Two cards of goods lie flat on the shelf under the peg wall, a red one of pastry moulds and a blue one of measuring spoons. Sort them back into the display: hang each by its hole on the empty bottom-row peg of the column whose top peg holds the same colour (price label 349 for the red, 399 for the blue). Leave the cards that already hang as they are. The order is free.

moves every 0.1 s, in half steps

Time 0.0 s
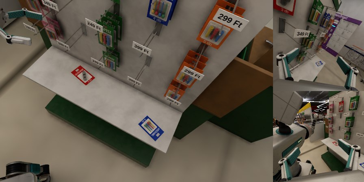C561 R471639232444518581581488558144e490705153 L426630383598517503507481402144e323693375

hold
R503510500e503502480 L504510501
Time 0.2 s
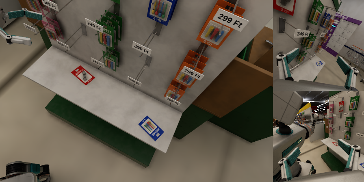C561 R471639232444518581581488558144e490705153 L426630383598517503507481402144e323693375

R507528502500500503500e507510452 L508528503500500503500e511522503
R511550503499500504500e514524431 L511552503499500504500e520544503
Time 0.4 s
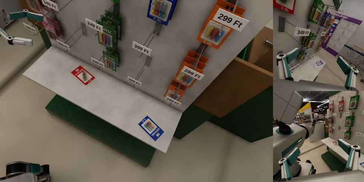C561 R472642233444518581581489558144e490706150 L426632384598518503507481402144e324695375

R511568503e517536428 L511568503499500504500e524562502
R506570503500500503500e520542437 L506572503e521572499
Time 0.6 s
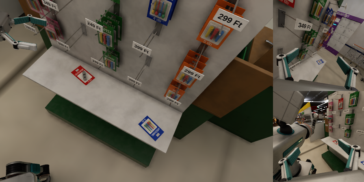C561 R473648233444518581581490558144e491709144 L428639384598520503507481402144e325700375

R500560500e523544452 L501560501e518568499
R496552499e526540464 L496552499e517564500
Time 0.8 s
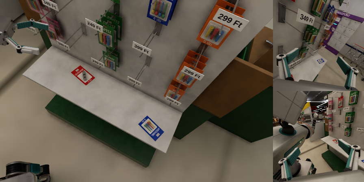C561 R473653233444518581581491558144e493713139 L428644384598520504507481402144e327706375

R494544497501500499500e529536469 L494544497e518560502
R492532497e533526477 L490530496501500496500e520552506
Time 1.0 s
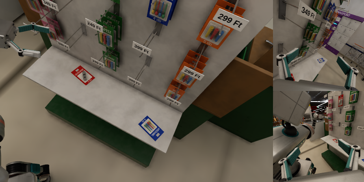C561 R473657233444518581581490558144e495716136 L427648384598520504507481402144e328711375

R487512496501500496500e527506479 L487510496e515536507
Re517496486 L490498496501502496500e508518506
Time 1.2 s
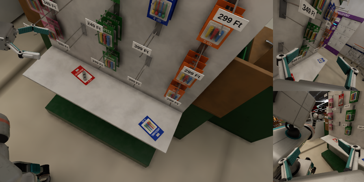C561 R472658233445518581581489558144e498717134 L426649384598518504507481402144e330715376

hold
R499500499
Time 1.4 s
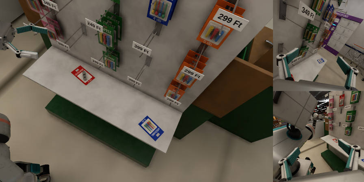C561 R471658232445519581581488558144e499716133 L425648383598517503507481402144e331715376

hold
hold
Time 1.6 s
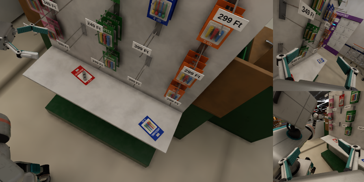C561 R471658232445518581581489558144e499716133 L426648383598517503506481402144e330715376

hold
L511528503497498506500
L524558505493496513500
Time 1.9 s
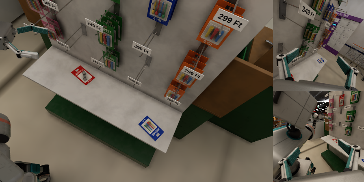C561 R471658232444518581581489558144e499716133 L426649383598518503507481402144e330715376

L532594505484492527500
L534620503477490539494
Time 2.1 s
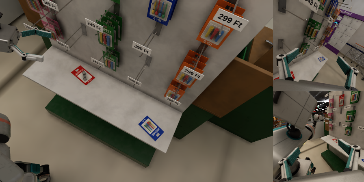C561 R471658232444518581581489558144e499716133 L429656384597524504509478403144e329716375

L527638502474490548500
L518646502474490550488
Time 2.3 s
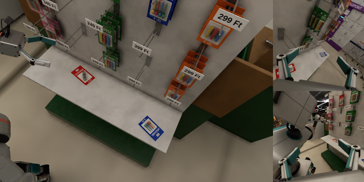C561 R471658232444518581581489558144e499716133 L431667384593536505515472405144e327715374

L510648502478490546500
L504648501482490542481
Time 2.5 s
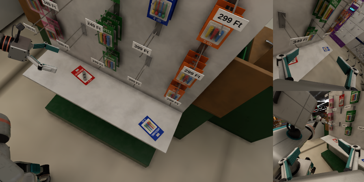C561 R471658232444518581581489558144e499716133 L433679384587549504522468408144e324713373

L501646504487492538500
L500646506491492537474
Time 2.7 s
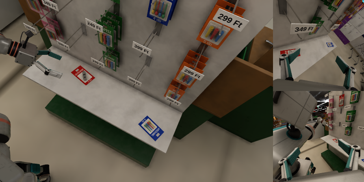C561 R471658232444518581581489558144e499716133 L433692384581559504528467410127e322713371

L497646508494490534500
L496646513498490530492
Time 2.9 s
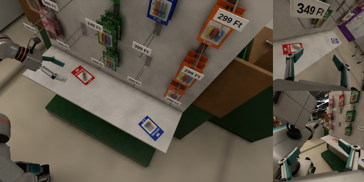C561 R471658232445518581581489558144e499716133 L433704385574567504534468412118e319713369

L497644520502486528500
L498642527507482527496
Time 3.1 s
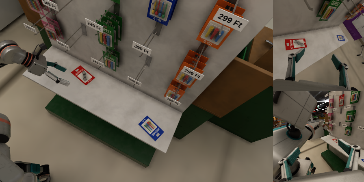C561 R471658232445518581581489558144e499716133 L433716387569572506539471413110e317713367

L505638537509476527500
L510632548514470526500
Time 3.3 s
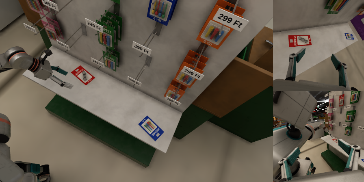C561 R471658232445518581581489558144e499716133 L433728389562577512547476415105e316712367

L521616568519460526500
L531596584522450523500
